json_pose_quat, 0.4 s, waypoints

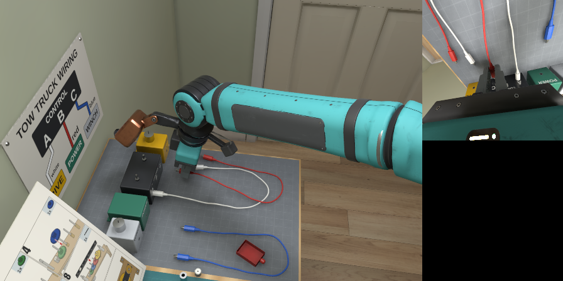R 516 -566 52, 16 -7 -98, 43 91 0, 11. Camera 601 22 780, -17 -67 -73, -97 24 0
{"arm": {"position": [0.516, -0.566, 0.052], "rotation": [0.085, 0.217, 0.972, -0.018], "gripper": 0.011}}

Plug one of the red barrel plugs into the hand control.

{"arm": {"position": [0.556, -0.561, 0.032], "rotation": [0.084, 0.200, 0.976, -0.017], "gripper": 0.000}}
